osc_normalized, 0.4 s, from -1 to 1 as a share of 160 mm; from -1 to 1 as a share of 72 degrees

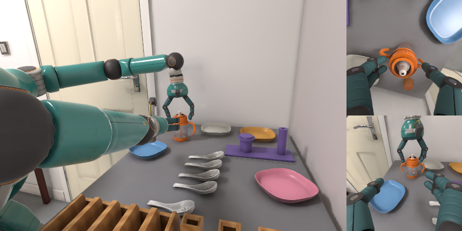R 557 35 144, 32 91 -26, 95 -33 1, 88, tips 0 -53 146, 12 51 146, -12 52 147. L 660 206 111, 3 -2 -100, -97 24 -3, 74, tips 0 46 145, 12 -45 147, -12 -46 147. Base. Camera 486 -638 368, 16 95 -28, 98 -19 -5

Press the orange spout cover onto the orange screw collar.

[0.000, 0.000, 0.000, 0.000, 0.000, 0.000, -0.39, 0.000, 0.000, 0.000, 0.000, 0.000, 0.000, 0.000, 0.000, 0.000, 0.000, 0.000, 0.121, 0.000, 0.000, 0.000, -0.23, 0.000, 0.000, 0.000, 0.000, 0.000, 0.000, 0.000, 0.000, 0.000, 0.000, 0.000, 0.000]
